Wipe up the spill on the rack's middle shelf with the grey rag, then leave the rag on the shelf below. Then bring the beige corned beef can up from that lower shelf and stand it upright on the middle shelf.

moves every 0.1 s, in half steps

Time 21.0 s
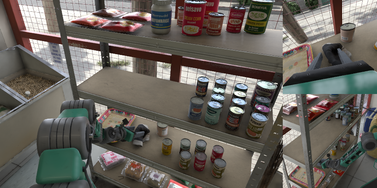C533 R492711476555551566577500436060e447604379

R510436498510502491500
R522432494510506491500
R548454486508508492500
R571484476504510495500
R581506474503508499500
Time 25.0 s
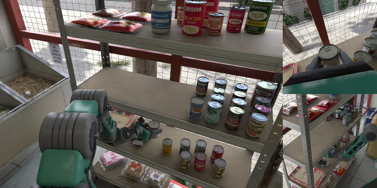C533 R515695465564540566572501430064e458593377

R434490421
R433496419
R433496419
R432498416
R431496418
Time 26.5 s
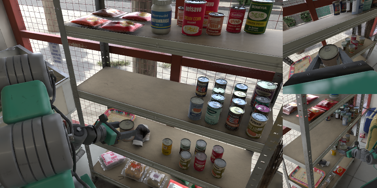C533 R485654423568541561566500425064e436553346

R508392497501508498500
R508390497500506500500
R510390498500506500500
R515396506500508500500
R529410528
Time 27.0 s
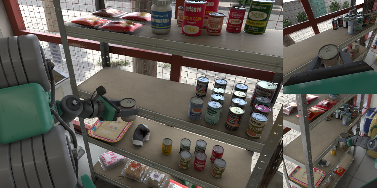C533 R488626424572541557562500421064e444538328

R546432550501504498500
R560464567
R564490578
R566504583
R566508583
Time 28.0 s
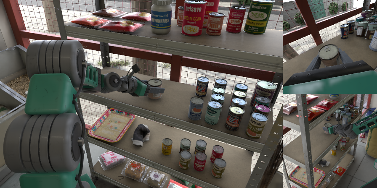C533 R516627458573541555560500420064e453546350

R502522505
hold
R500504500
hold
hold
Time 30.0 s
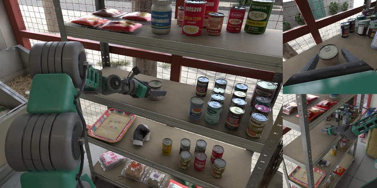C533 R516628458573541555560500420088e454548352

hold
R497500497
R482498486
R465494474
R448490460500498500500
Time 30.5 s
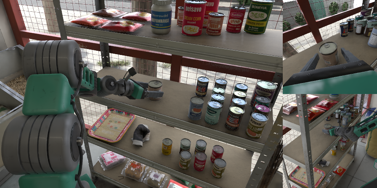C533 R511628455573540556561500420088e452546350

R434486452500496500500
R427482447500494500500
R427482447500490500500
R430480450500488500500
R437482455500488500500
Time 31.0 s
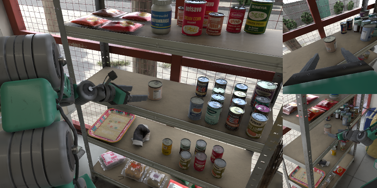C533 R492623441567540562568500426088e447539335

R450488465498490499500
R466492477498492499500
R484496491
hold
hold
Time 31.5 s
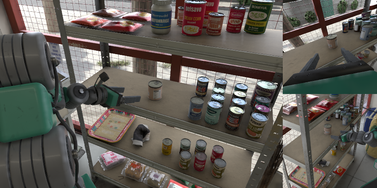C533 R486621436565540565571500429088e447536328

hold
hold
hold
hold
hold
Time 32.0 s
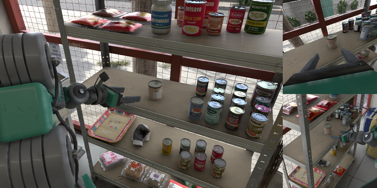C533 R486621436565540565571500429088e447536328

hold
hold
hold
hold
hold
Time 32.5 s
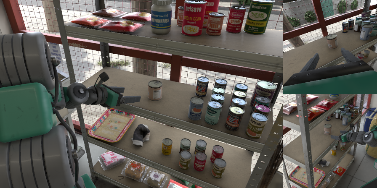C533 R486621436565540565571500429088e447536328

hold
hold
hold
hold
hold
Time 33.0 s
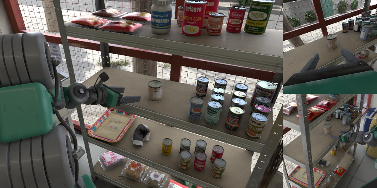C533 R486621436565540565571500429088e447536328

done
